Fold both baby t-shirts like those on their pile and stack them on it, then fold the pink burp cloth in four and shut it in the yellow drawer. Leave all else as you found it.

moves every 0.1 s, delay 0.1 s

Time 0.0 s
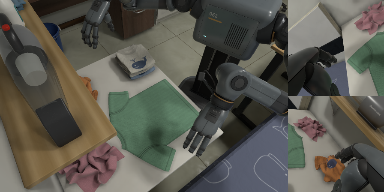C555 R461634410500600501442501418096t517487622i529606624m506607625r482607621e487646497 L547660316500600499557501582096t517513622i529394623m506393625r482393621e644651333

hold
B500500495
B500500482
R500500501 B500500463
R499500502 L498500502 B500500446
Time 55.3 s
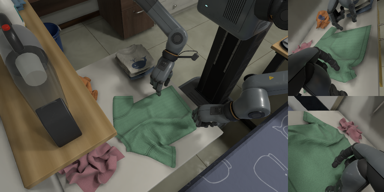C555 R522678379500600499434500425027t517516623i526576625m506544575r487540567e486596466 L560676336500600500597500475031t517486624i526421625m506456575r487460566e660584333

R510511515500504500500 L508510514
R506510509500503500500 L506510509
R504509505 L503509505
R502509502 L501509502
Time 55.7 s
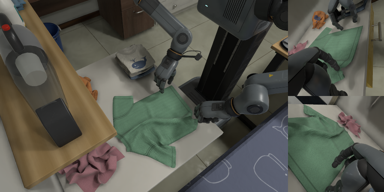C555 R525682385500600499430499429027t517516623i526576625m506544575r487540567e487601466 L563681342500600500597500475031t517486624i526421625m506456575r487460566e661584333

R500509500 L500509500
R500508500 L500509500
R500508500e501501497 L500509500
R500507500 L500509500
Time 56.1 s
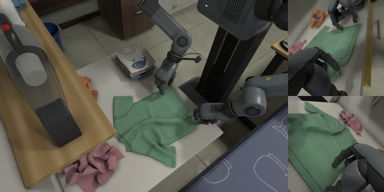C555 R526686385500600500430500429027t517516623i526576625m506544575r487540567e487603466 L563685342500600500597500475031t517486624i526421625m506456575r487460566e662588333

R500506500 L500508500
R500506500 L500507500
R499505500 L500505500
L500503500
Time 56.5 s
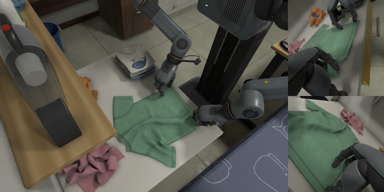C555 R526689385500600500430499429027t517516623i526576625m506544575r487540567e487604465 L563688342500600500597500475031t517486624i526421625m506456575r487460566e662593333

Ri500501500
L500501500
Ri500501500
hold
R499502502i500502500
R498502503
R497502504
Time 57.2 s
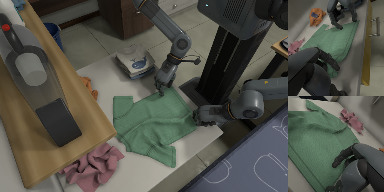C555 R526689385500600499430499428027t517516623i526576625m506544575r487540567e487604465 L563688342500600500597500475031t517486624i526421625m506456575r487460566e662594333

R496502505
R495502506
R495502506
R495502507
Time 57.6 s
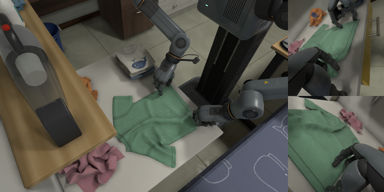C555 R524689387500600499430499428028t517516623i526577625m506544575r487540567e487604468 L563688342500600500597500475031t517486624i526421625m506456575r487460566e662594333

R495502508
R495502508i500499500
R494502508
R494502508t501499501
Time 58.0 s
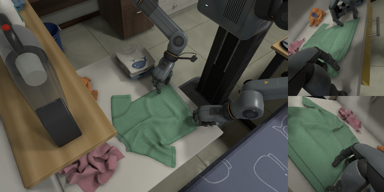C555 R523689389500600499430499428028t517516623i526578625m506544575r487540567e486603471 L563688342500600500597500475031t517486624i526421625m506456575r487460566e662594333

R494502508 L500501500i500501500
R494502508i500499501e499495506
R495502508
R494502508t499500500
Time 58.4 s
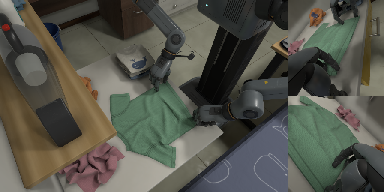C555 R520689392500600499430499428028t518516624i526577625m506544575r487540567e485602474 L563688342500600500597500475031t517486624i526421625m506456575r487460566e662594333

R495502507
R495502507
R496502506
R497502505t500500499i500499499
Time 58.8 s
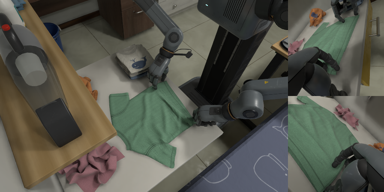C555 R518689395500600499430499428028t517516624i526577626m506544575r487540567e485601477 L563688342500600500597500475031t517486624i526421625m506456575r487460566e662594333

R497502504
hold
Li500500499
hold
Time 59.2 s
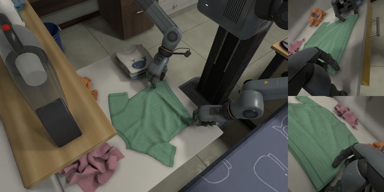C555 R517689396500600499430499428028t517516623i526576625m506544575r487540567e485601479 L563688342500600500597500475031t517486624i526421624m506456575r487460566e662594333

hold
L501501500500501500500
L502501501500503500500i500501501
L503501502500504500500
Ri500500501 L503501503500504500500
